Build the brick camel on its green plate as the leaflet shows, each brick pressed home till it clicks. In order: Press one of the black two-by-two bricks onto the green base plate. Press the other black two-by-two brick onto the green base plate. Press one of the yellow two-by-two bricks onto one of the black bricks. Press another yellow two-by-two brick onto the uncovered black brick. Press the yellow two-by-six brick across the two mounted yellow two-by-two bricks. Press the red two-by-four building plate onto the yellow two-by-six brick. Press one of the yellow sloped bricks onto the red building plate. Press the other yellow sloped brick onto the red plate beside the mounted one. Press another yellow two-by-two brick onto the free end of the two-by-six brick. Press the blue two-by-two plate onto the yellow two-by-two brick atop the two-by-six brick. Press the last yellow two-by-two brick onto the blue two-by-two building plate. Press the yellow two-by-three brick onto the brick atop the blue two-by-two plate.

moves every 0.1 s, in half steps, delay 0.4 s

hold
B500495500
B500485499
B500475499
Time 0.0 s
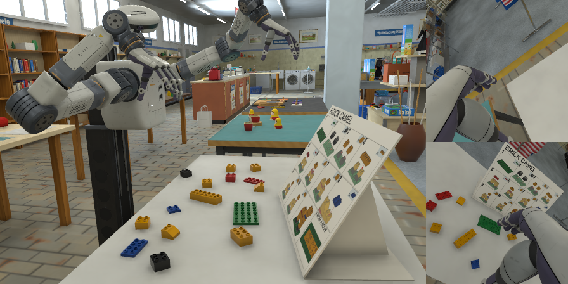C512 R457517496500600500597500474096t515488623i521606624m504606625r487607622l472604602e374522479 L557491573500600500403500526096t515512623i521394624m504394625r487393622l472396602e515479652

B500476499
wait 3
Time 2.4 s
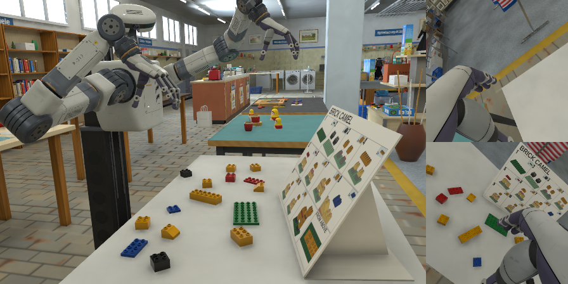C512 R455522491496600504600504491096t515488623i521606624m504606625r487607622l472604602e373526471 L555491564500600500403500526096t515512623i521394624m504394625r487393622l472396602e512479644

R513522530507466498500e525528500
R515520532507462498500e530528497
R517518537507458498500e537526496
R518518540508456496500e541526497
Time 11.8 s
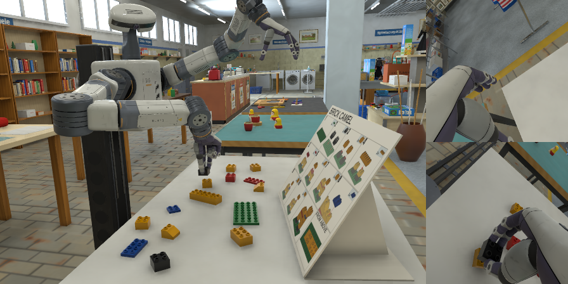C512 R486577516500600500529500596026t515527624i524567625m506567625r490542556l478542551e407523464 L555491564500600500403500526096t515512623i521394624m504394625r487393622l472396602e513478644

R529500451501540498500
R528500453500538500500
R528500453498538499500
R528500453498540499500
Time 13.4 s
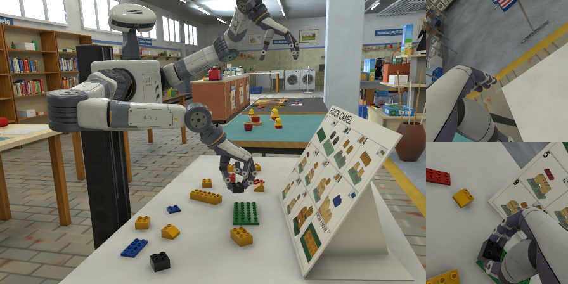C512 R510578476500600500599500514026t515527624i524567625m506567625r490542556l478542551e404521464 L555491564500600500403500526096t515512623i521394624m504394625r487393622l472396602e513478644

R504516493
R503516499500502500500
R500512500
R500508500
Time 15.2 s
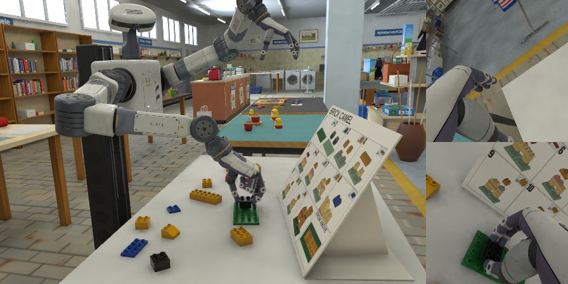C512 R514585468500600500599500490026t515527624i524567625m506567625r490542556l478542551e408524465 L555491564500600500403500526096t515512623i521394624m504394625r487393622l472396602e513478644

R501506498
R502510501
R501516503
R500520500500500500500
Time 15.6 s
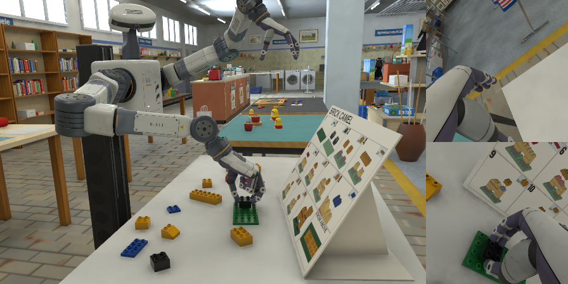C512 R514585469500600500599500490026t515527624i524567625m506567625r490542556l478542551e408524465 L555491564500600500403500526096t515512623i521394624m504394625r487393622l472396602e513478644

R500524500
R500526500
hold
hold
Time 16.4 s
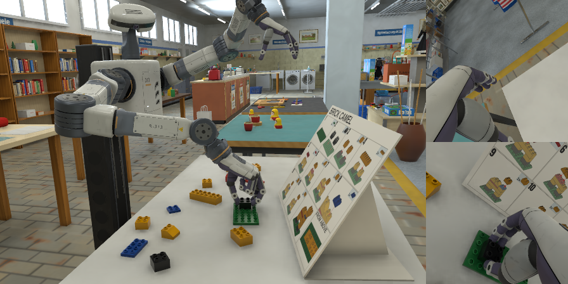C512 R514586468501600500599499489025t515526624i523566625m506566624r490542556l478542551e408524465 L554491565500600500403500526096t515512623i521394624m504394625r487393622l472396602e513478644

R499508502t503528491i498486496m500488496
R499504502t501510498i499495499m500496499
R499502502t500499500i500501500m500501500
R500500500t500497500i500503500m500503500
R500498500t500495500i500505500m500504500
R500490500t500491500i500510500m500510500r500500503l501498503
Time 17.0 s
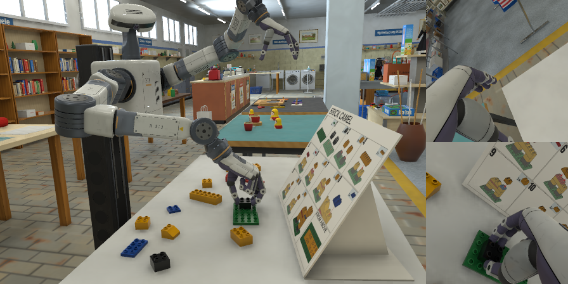C512 R514586468501600500599499490026t515526624i523566625m506567625r490542556l478542551e408524465 L555491564500600500403500526096t515512623i521394624m504394625r487393622l472396602e513479644

R497478497500502500500t500494500i500507500m500507500r500499504l500499503
R487466483500508500500m500503500r500498507l501498506
R475464466500516500500t501500500r500500504l500499504
R460474444500524500500r500500504l500500503
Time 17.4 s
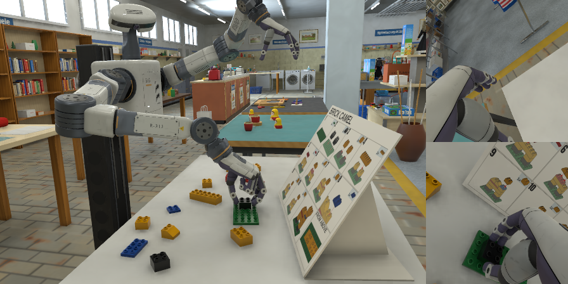C512 R514586468500600500599500490035t515521624i523571625m506571625r490542556l478542551e408524465 L555491564500600500403500526096t515512623i521394624m504394625r487393622l472396602e513478644

R448486430500532500500t500501500l500500502
R440494421500536500500r500500502
R439496418500538500500
R437498416500538500500r500499501l501500501
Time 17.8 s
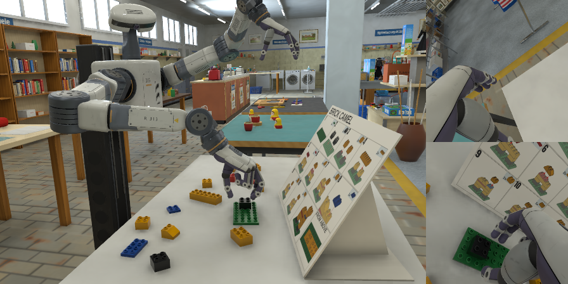C512 R510579464500600500598500482045t515516624i523576625m506576625r490541563l478540557e405522464 L555491564500600500403500526096t515512623i521394624m504394625r487393622l472396602e513478644

R437496416500538500500
R439496416499538502500r500499501
R439498416499538502500
R439498418500538500500
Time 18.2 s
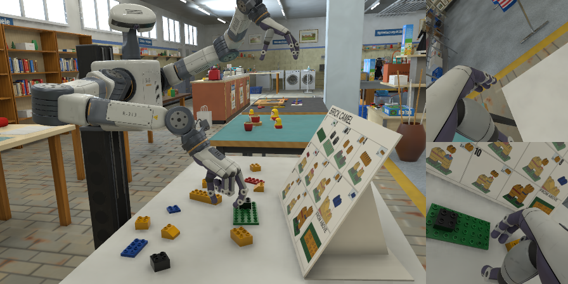C512 R498578448500600501591500458044t515517624i523576625m506576625r490541565l478540558e395516464 L555491564500600500403500526096t515512623i521394624m504394625r487393622l472396602e513478644

R437496416500538500500
R437496416499538502500
R441498419499538502500
R442498422498536499500
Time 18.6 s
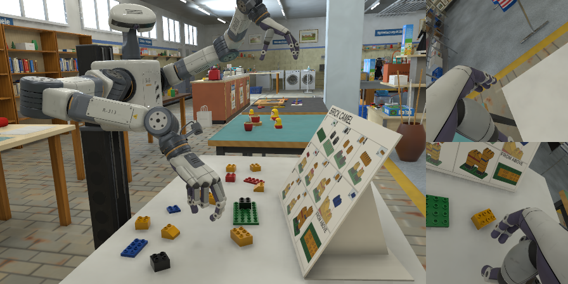C512 R486577431500600500576500435044t515517624i523576625m506576625r490540566l479540559e389512465 L555491564500600500403500526096t515512623i521394624m504394625r487393622l472396602e513478644

R448498430498532499500
R459498446500526500500
R474498464500518500500
R489500484
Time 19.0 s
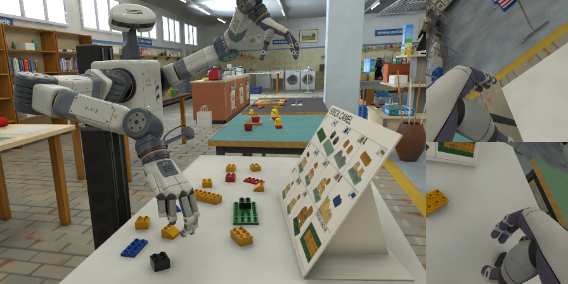C512 R473576414500600501556500417044t515517624i523576625m506576625r490540566l479540559e385510466 L555491564500600500403500526096t515512623i521394624m504394625r487393622l472396602e513478644

hold
R500500500
hold
R500502500
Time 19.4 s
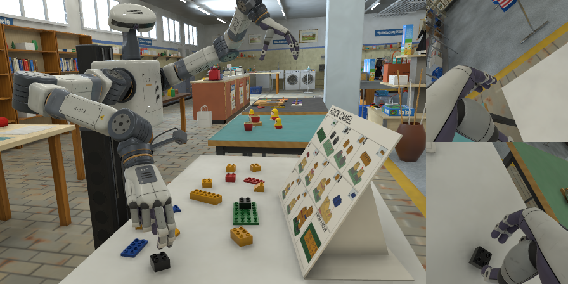C512 R465576404501600500542500409044t515517624i523576625m506576625r490540566l479540559e384509466 L555491564500600500403500526096t515512623i521394624m504394625r487393622l472396602e513478644

R500510500499500502500
R497522501
R497538501
R497550501t500505500i500495500m500496500
R497546501
R497532501t500505500i500495500m500496500
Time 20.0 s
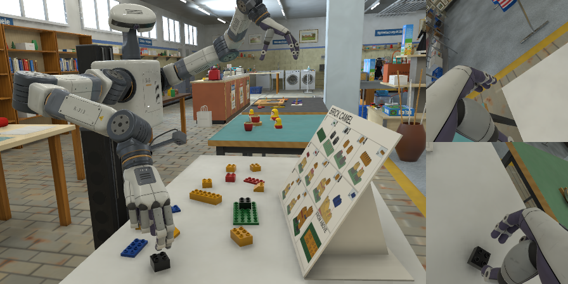C512 R465577403500600500542500409044t515517624i523576625m506576625r490540566l479540559e384509466 L555491564500600500403500526096t515512623i521394624m504394625r487393622l472396602e513478644

R500516500t500504500i500495500m500496500
Rt500504500i500495500m500496500
R500502500t500504500i500495500m500496500
Rt500499500i500499500m500496500
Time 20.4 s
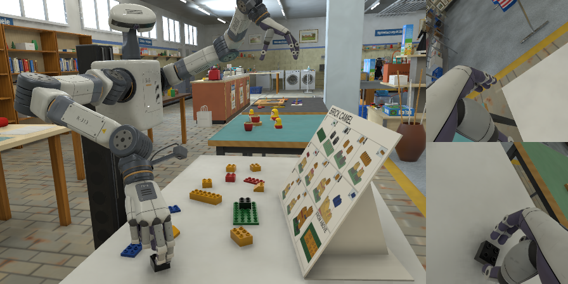C512 R465585404500600500542500409037t515521624i523573625m506573625r490540566l479540559e386511466 L555491564500600500403500526096t515512623i521394624m504394625r487393622l472396602e513478644

Rt501506499i500497499m500498499
R500500500t502520494i499490497m500493497r500501498l500500498
R501494503t503533488i498484495m499487495r500500497
R505484504500498500500t504536486i498482494m499484494r500500497l501500497
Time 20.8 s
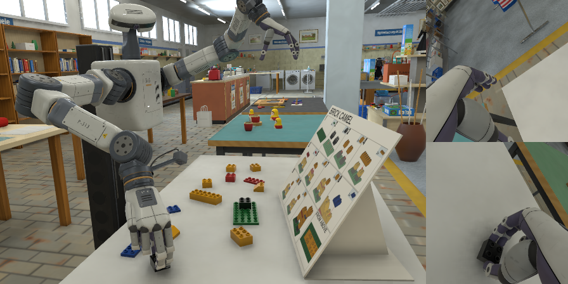C512 R465587404500600500542500409029t515524625i523568626m506568625r490540566l479540559e387511466 L555491564500600500403500526096t515512623i521394624m504394625r487393622l472396602e513478644

R516476516500490500500i498481494m499484493r500500497
R528472528500482500500r500500497l501501498
R542476544500474500500r500500497l500500498
R554482554500466500500r500500497l500500498
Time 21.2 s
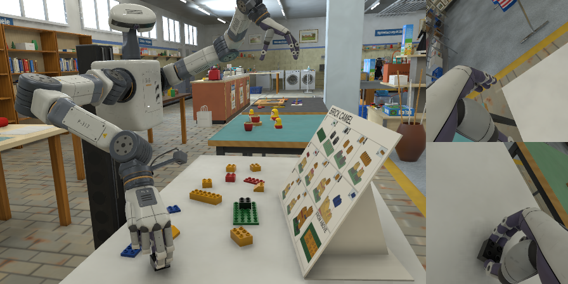C512 R465587404500600500542500409026t515526624i523567625m506567625r490540564l478540557e386511466 L555491564500600500403500526096t515512623i521394624m504394625r487393622l472396602e513478644

R560488560500462500500
R561490563500460500500r500501497l500501498
R561490563500462500500
R561488563500462500500
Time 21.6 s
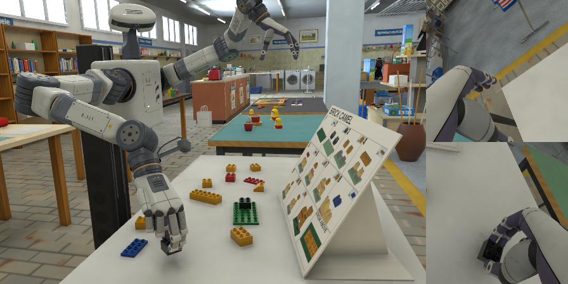C512 R471582411500600500554500416026t515526624i524566625m506567624r490540560l479540554e386510466 L555491564500600500403500526096t515512623i521394624m504394625r487393622l472396602e513478644

R561488563500462500500m500484494r500501499l500501499
R561490563500460500500
R561494563502460501500
R561496563503462499500r500501499l500500499e538516494
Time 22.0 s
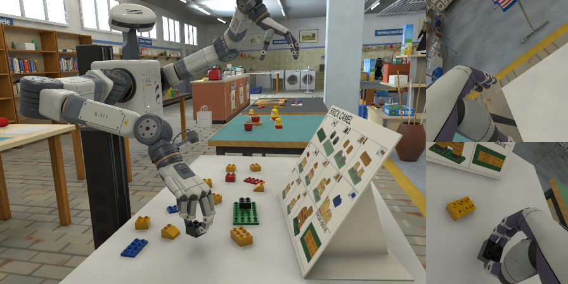C512 R484580423500600499575500434026t515526624i524566625m506567624r490541557l478541552e388512465 L555491564500600500403500526096t515512623i521394624m504394625r487393622l472396602e513478644

R561502563501462498500e539512496
R560504560500462500500e545518498
R556510559500464500500e547520499
R549512550500468500500e542522501
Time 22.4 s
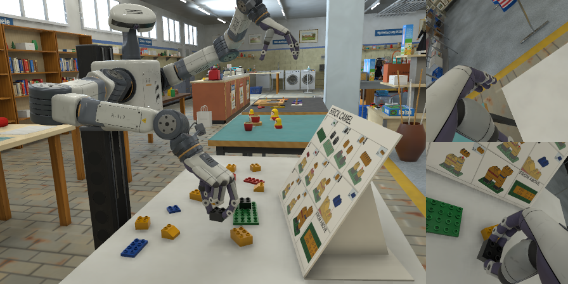C512 R497578436499600500591500458026t515526624i524566625m507567625r490542556l478542551e394516465 L555491564500600500403500526096t515512623i521394624m504394625r487393622l472396602e513478644

R537512535501478498500e529514501
R520514522500488500500e518514502
R508514509500494500500e510510501
R501516503e504506501
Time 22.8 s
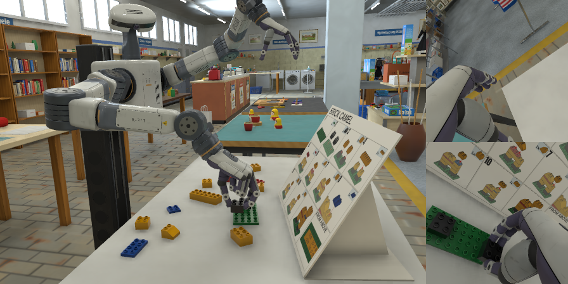C512 R508579448500600499598500482026t515526624i524566625m507567625r490542556l478542551e403520464 L555491564500600500403500526096t515512623i521394624m504394625r487393622l472396602e512478644

R501512498e500498500
R500508500
hold
hold
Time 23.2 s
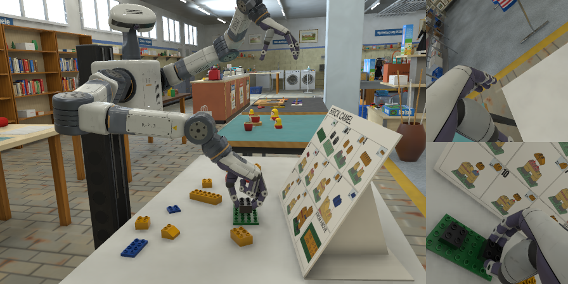C512 R512582452500600499600500491026t515526624i524566625m507567625r490542556l478542551e408523464 L555491564500600500403500526096t515512623i521394624m504394625r487393622l472396602e512478644

hold
R499506497500502500500
R499510497500504500500
R501510498500504500500
R500506500
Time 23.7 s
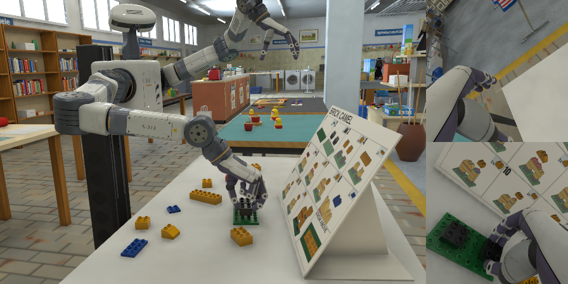C512 R512583452500600499600500491026t515526624i524566625m507567625r490542556l478542551e408522464 L555491564500600500403500526096t515512623i521394624m504394625r487393622l472396602e512479644

R501504503
R501502504
hold
R497500501
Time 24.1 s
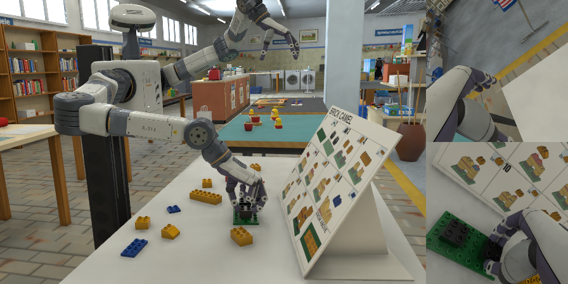C512 R512585452500600499599500489026t515526624i524566625m507567625r490542556l478542551e408523464 L555491564500600500403500526096t515512623i521394624m504394625r487393622l472396602e512479644

R497500497
R499502496
R501506498
R502510501
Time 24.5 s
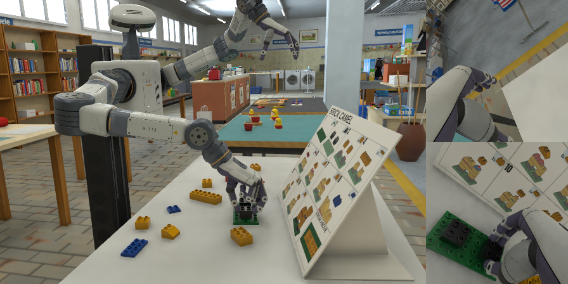C512 R512585453500600499599500489026t515526624i524566625m507567625r490542556l478542551e408523464 L555491564500600500403500526096t515512623i521394624m504394625r487393622l472396602e512479644

R501516503t505535485m499484493r499501500
R501520503
R502524501
R500526500
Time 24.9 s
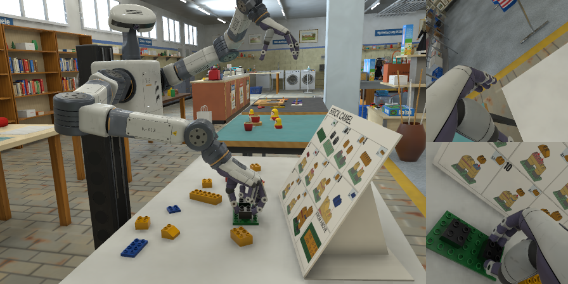C512 R512585452500600499599500489026t515526624i524566625m507567625r490542556l478542551e408523464 L555491564500600500403500526096t515512623i521394624m504394625r487393622l472396602e512479644

hold
hold
hold
R499522502
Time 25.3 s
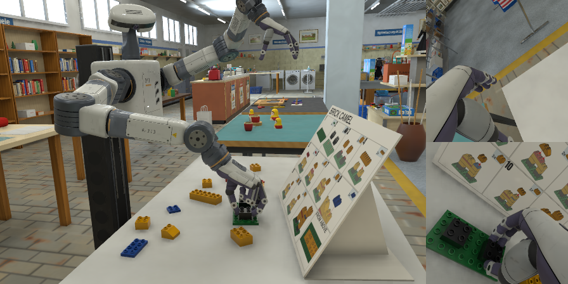C512 R512586452501600499599499489025t515526624i524566625m506566624r489543556l478542551e408523464 L554491564500600500403500526096t515512623i521394624m504394625r487393622l472396602e513479644

R499518502t504535486i497483494m499485494
R499512502t504533488i497484495m499486495
R500506500t503525492i498488496m499489496
R500504500t501509498i500496499m500496499
R500502500t500499500i501501500m501501500
R500500500t500497500i501503500m501503500
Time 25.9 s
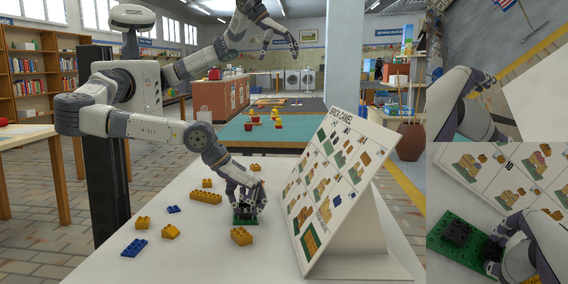C512 R512586452501600499599499489025t514526624i523566625m506566624r489543556l478542551e408523464 L555491565500600500403500526096t515512623i521394624m504394625r487393622l472396602e512479644

R499496502t500496500i500505500m500505500
R501484504t501492500i500510500m500510500r500498503l501499504
R503470511t501494500i500507500m500506500r500499503l500499503
R506464532500498500500t501497500r500498506l501498506
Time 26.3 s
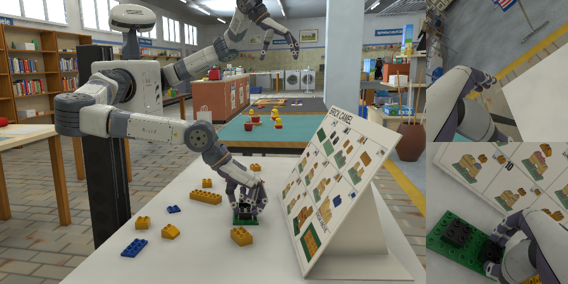C512 R512586452500600499599500489029t514524624i524567625m506568625r489543556l478542551e408523464 L555491564500600500403500526096t515512623i521394624m504394625r487393622l472396602e512479644

R511466556500494500500r500499504l500500503
R516478585500492500500l500501503
R520490604500490500500r500500502l500500502
R521498613502488501500
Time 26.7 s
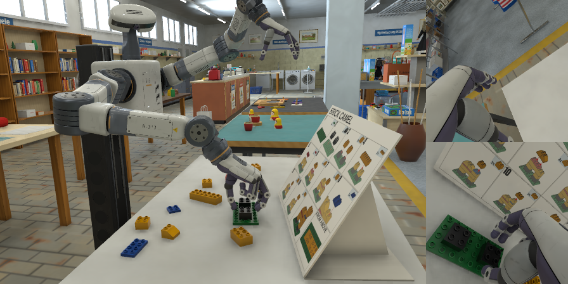C512 R513582454500600499599500489045t515517624i524576625m507576625r490542559l478541554e408523464 L555491564500600500403500526096t515512623i521394624m504394625r487393622l472396602e512479644

R521498613502488501500r500500502
R523498615500488500500r500500502l501500501
R523496613500490500500
R521496613500490500500r500500502l501500501e551516511
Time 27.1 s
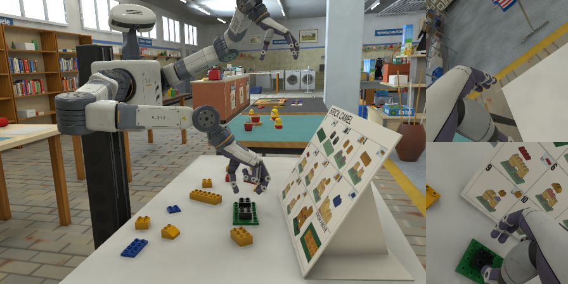C512 R516578472500600499600500495045t515517624i524576625m507576625r490541563l478540558e409523464 L555491564500600500403500526096t515512623i521394624m504394625r487393622l472396602e512479644

R521496613502488501500l500499501e555512512
R521498613500488500500
R521498613500488500500
R521498613500490500500l501500500
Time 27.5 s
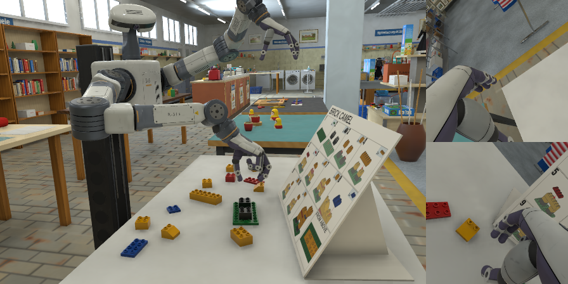C512 R521578495500600499600500503045t515517624i524576625m507576625r490541565l478540559e417526466 L555491564500600500403500526096t515512623i521394624m504394625r487393622l472396602e512479644

R521498613502490501500
R521498614502488501500
R520498612500488500500e576514542
R521496608500488500500
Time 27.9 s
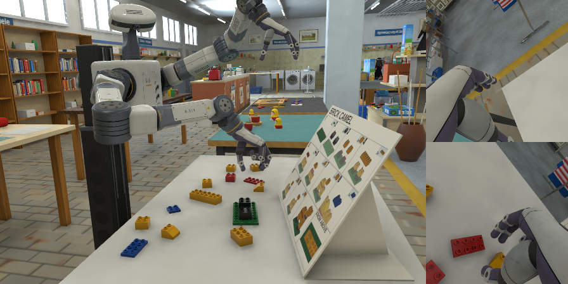C512 R525577518500600499599500511045t515517624i524576625m507576625r490540566l478539560e430530469 L555491564500600500403500526096t515512623i521394624m504394625r487393622l472396602e512479644

R520496599500490500500
R514498577500492500500
R511500550
R505500523
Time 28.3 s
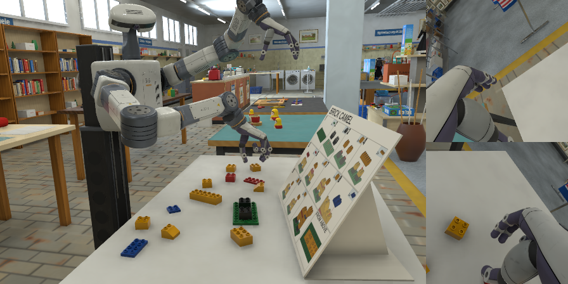C512 R529576541500600500598500519045t515517624i524576625m507576625r490541566l479539560e445534476 L555491564500600500403500526096t515512623i521394624m504394625r487393622l472396602e512478644

hold
hold
R500500500
R500502500
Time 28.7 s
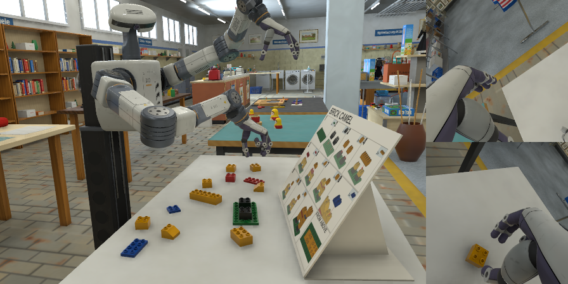C512 R532576555500600500597500523045t515517624i524576625m507576625r490541566l479539560e456536485 L555491564500600500403500526096t515512623i521394624m504394625r487393622l472396602e512478644

R500510500
R498522499
R498540499503498499500
R498550499t500505500i500495500m500496500
R499546497
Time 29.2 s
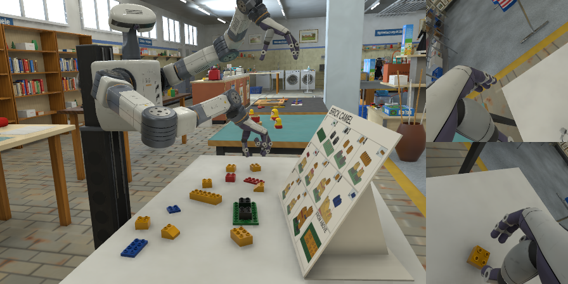C512 R532576556500600500597500523045t515517624i524576625m507576625r490541566l479539560e457537485 L555491564500600500403500526096t515512623i521394624m504394625r487393622l472396602e513478644

R499532497i500495500m500496500
R500516500t500503500i500496500m500496500
Rt500503500i500496500
Rt500503500i500496500m500496500
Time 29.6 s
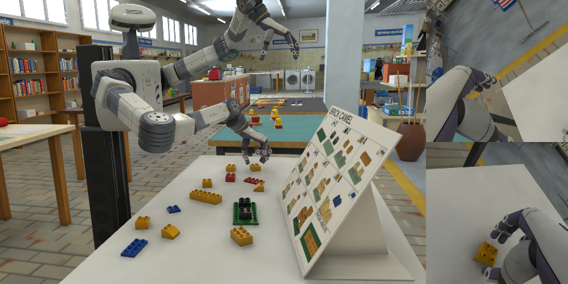C512 R532584556500600501597500524040t515519624i524574625m507574625r490541566l479539560e455540485 L555491564500600500403500526096t515512623i521394624m504394625r487393622l472396602e513479644

R500500500t500503500i500496500m500496500
Rt500499500i499500500m500496501
Rt500506499i499497499m500499499r500500499
R499492497t501520495i499491498m499493497r500500497l500500498e503488497
